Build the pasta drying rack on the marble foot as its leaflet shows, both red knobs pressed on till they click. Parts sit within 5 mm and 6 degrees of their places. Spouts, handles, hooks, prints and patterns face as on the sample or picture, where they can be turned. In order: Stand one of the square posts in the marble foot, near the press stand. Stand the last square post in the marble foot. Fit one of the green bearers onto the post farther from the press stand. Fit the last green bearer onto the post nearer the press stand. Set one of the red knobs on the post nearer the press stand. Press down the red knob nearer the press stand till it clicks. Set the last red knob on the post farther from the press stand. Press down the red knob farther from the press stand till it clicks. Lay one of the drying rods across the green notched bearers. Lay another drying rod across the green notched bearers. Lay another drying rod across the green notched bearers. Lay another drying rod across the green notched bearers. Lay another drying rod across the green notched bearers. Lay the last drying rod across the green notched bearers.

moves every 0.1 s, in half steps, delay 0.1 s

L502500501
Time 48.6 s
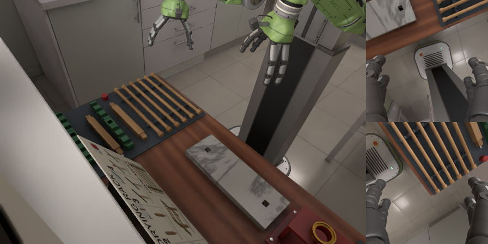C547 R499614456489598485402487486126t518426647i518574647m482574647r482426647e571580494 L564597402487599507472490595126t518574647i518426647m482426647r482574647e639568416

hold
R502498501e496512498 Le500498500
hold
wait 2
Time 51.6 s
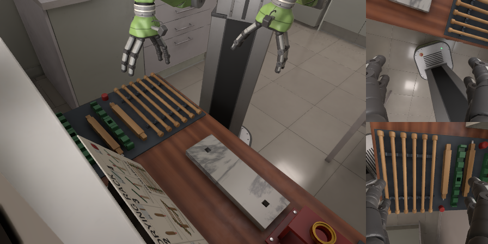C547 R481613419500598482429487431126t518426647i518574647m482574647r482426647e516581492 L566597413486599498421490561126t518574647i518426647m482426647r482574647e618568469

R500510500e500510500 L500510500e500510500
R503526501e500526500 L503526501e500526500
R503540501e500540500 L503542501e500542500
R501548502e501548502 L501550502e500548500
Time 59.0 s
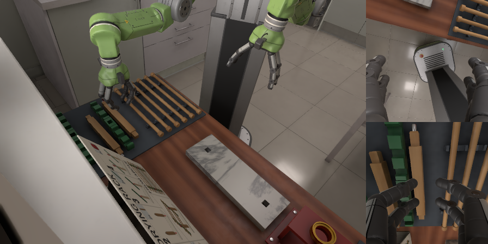C547 R456645410503600497575500566025t518479646i518520646m482520646r482480646e501586472 L565612413486599498421490561126t518574647i518426647m482426647r482574647e618583469

R458494520
R461506520
R475514513i500501500m500501500r500499500
R492516506
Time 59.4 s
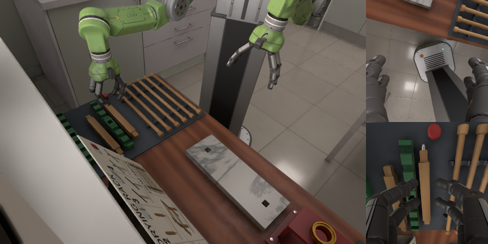C547 R448644413502600498575500566026t518479647i518521647m482521647r482479647e498585472 L565612413486599498421490561126t518574647i518426647m482426647r482574647e618583469

R501510502
Re500496500
hold
R501498502
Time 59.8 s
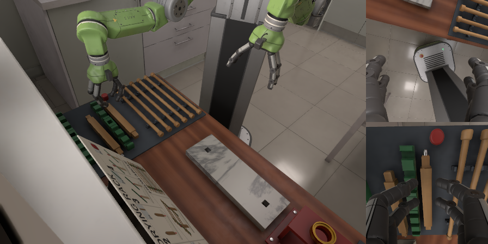C547 R446646414502600498575500566027t518478647i518521647m482521647r482479647e498585472 L565612413486599498421490561126t518574647i518426647m482426647r482574647e618583469

R501502502
R502512504501498502500
R505524504504498503500
R507532505504500503500
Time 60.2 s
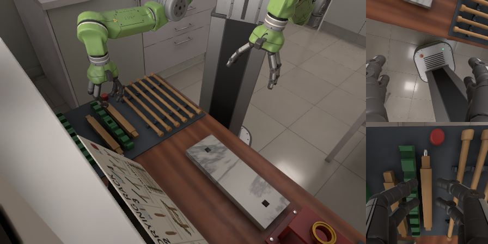C547 R446648414502600498575500566027t518478647i518521647m482521647r482479647e498585472 L565612413486599498421490561126t518574647i518426647m482426647r482574647e618583469

R506536503502500504500
R505532504
R502522504
R501510502
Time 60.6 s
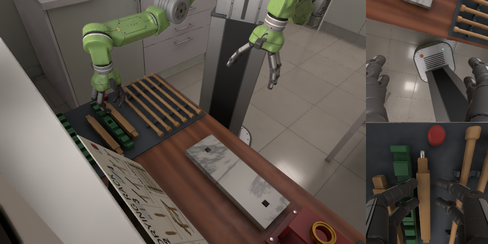C547 R447654415500600500575500567027t518478647i518521647m482521647r482479647e499588472 L565612413486599498421490561126t518574647i518426647m482426647r482574647e618583469

hold
R505500506
R513498511
R516498514
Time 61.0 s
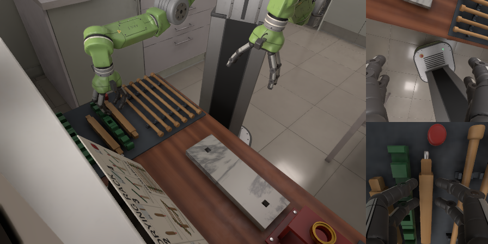C547 R448656415500600500575500567027t518478647i518521647m482521647r482479647e499589472 L565612413486599498421490561126t518574647i518426647m482426647r482574647e618583469

R514498513
R509498509
hold
R495488496498500496500
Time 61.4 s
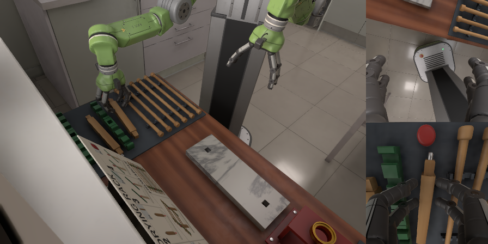C547 R450656417500600500575500567027t518478647i518521647m482521647r482478647e502589475 L565612413486599498421490561126t518574647i518426647m482426647r482574647e618583469

R489480492495500496500
R491484496
R497494499
hold
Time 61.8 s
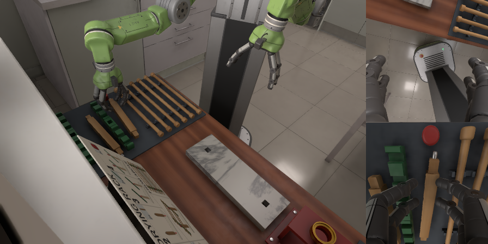C547 R449654416502600498575500567027t518478647i518521647m482521647r482478647e500588474 L565612413486599498421490561126t518574647i518426647m482426647r482574647e618583469

hold
R504498503500504500500
R505500504499508498500
R507500505499512498500
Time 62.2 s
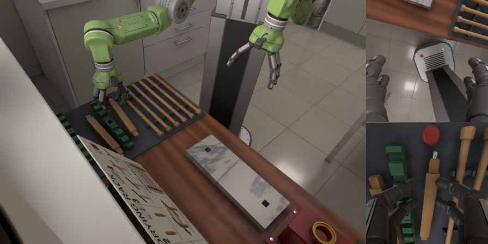C547 R449654416502600498575500566027t518478647i518521647m482521647r482478647e500588474 L565612413486599498421490561126t518574647i518426647m482426647r482574647e618583469

R510504506500516500500
R509512504498514501500
R506520503498510501500
R504522503
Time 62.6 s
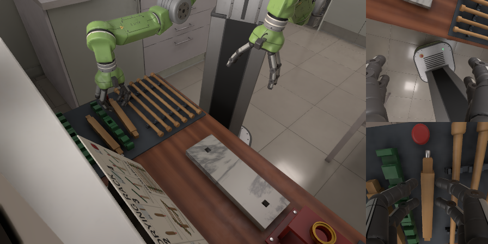C547 R450655417502600497581500559027t518478647i518521647m482521647r482478647e501589475 L565612413486599498421490561126t518574647i518426647m482426647r482574647e618583469

R501520502
hold
R501504502
R501498502500500500500
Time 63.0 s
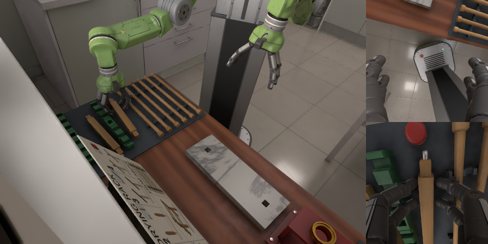C547 R451659417502600497583500556027t518478647i518521647m482521647r482478647e502591476 L565612413486599498421490561126t518574647i518426647m482426647r482574647e618583469

hold
hold
Rt500504500i500497500m500497500r500503500
Rt500506500i500495500m500495500r500505500
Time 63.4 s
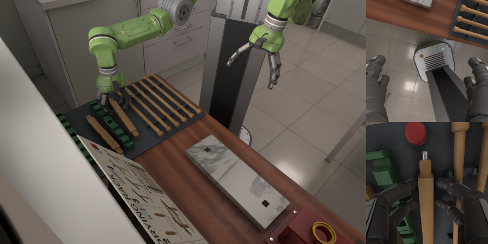C547 R451659417502600497583500556027t518478647i518521647m482521647r482478647e502591475 L565612413486599498421490561126t518574647i518426647m482426647r482574647e618583469

Rt500506500i500495500m500495500r500505500
Rt500501500i500495500m500495500r500505500
Rt500506497i500492497m500492497r500507497
Rt500517492i500478490m500478490r500521490
Rt500526487i500466481m500466481r500534481
Rt500527486i500463479m500464479r500536479
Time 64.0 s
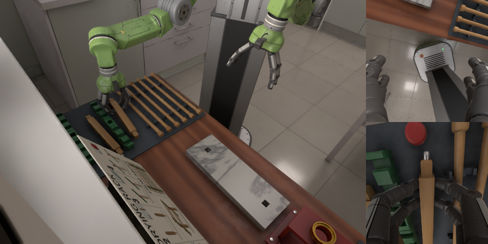C547 R451659417502600497583500556019t518483647i518518647m482517647r482482647e502591475 L565612413486599498421490561126t518574647i518426647m482426647r482574647e618583469

Ri500464479
Rr500535480
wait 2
R502484499
R501470497
R502458478499492503500
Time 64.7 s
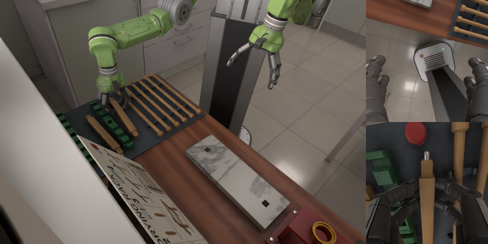C547 R451658417502600497583500556017t518484646i518517646m482516646r482484646e502590475 L565612413486599498421490561126t518574647i518426647m482426647r482574647e618583469

R505452454499484507500
R515440434498478510500
R524432422498474510500
R533430422498472510500
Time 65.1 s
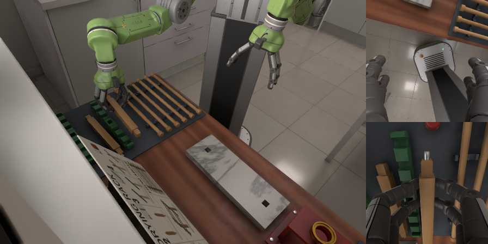C547 R451650410498600497578503562017t518484646i518517646m482516646r482484646e500587471 L565612413486599498421490561126t518574647i518426647m482426647r482574647e618583469

R541430422497472511500
R550432427497472511500
R553434429495472512500
R560438433494472514500
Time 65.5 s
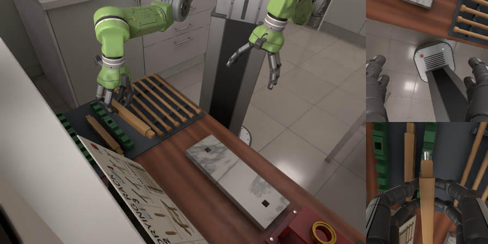C547 R460634391490599494561511578017t518484646i518517646m482516646r482484646e501582463 L565612413486599498421490561126t518574647i518426647m482426647r482574647e618583469

R562440434490470516500
R564450442490470519500
R559460449491472521500
R552472457489472522500
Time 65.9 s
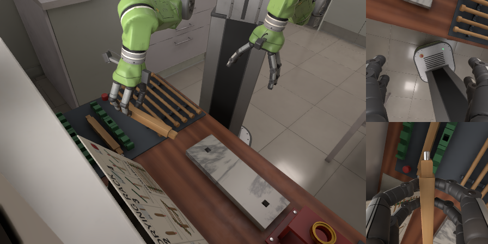C547 R472622377480597486541522589017t518484646i518517646m482516646r482484646e506579458 L565612413486599498421490561126t518574647i518426647m482426647r482574647e618583469

R543478462485472524500
R536488465483474524500
R531492468483476524500
R527494470481478524500
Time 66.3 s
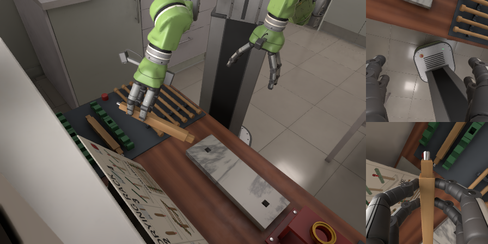C547 R481617368469591474520533592017t518484646i518517646m482517646r482484646e511580459 L565612413486599498421490561126t518574647i518426647m482426647r482574647e618583469

R523496470480478522500
R522496468478478523500
R522496468477478521500
R524496469474478520500
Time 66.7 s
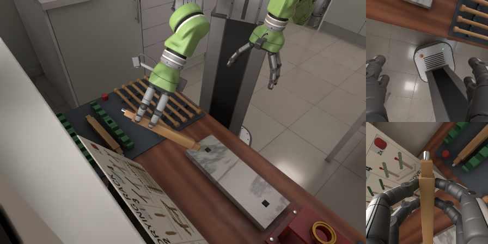C547 R486616360459579454496548587017t518484646i518517646m482517646r482484646e514585463 L565612413486599498421490561126t518574647i518426647m482426647r482574647e618583469

R524492469474478520500
R529490469474476518500
R532488470473476517500
R533488472473476517500
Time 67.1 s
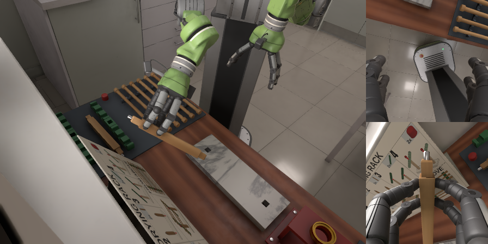C547 R492614352458563435474561575017t518484646i518517646m482517646r482484646e516590468 L565612413486599498421490561126t518574647i518426647m482426647r482574647e618583469

R532488474475478513500
R522492486484486508500
hold
hold
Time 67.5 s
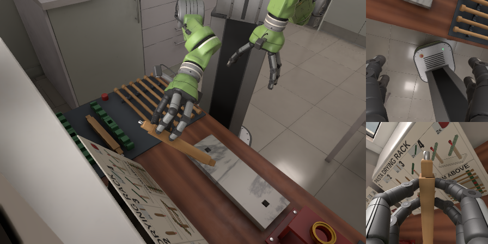C547 R498612346463547420458568560017t518484646i518517646m482517646r482484646e516594472 L565612413486599498421490561126t518574647i518426647m482426647r482574647e618583469

hold
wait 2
R498498501
hold
R499498503
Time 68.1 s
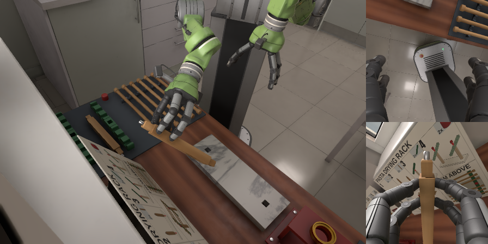C547 R498612346463546419457569559017t518484646i518517646m482517646r482484646e516594472 L565612413486599498421490561126t518574647i518426647m482426647r482574647e618583469

hold
hold
R518490491488490506500
R535484480477480512500
R544484477473476514500
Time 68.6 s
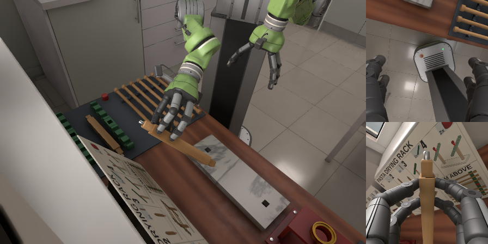C547 R498611346463545419457569558017t518484646i518517646m482517646r482484646e516594473 L565612413486599498421490561126t518574647i518426647m482426647r482574647e618583469

R547482478476474515500
R551484480477472517500
R552484482475472517500
R552484484477474517500
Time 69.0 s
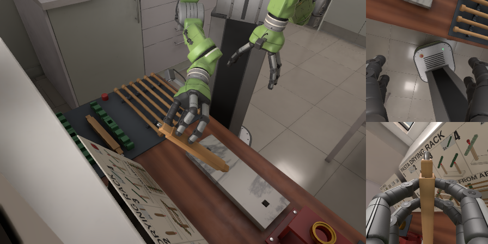C547 R509607339477524406438571533017t518484646i518517646m482517646r482484646e516597475 L565612413486599498421490561126t518574647i518426647m482426647r482574647e618583469

R554484483478474518500
R555488485479472520500
R557490484481472519500
R558492486483474520500
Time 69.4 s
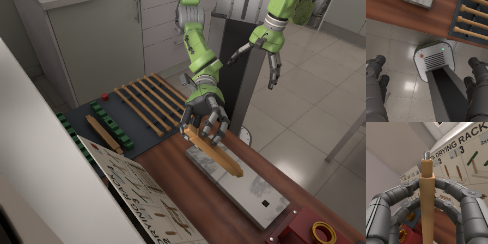C547 R521604335494506400425565509017t518484646i518517646m482517646r482484646e516600474 L565612413486599498421490561126t518574647i518426647m482426647r482574647e618583469

R560492485483474523500
R559498487483474524500
R559500487486474525500
R559504487489474526500
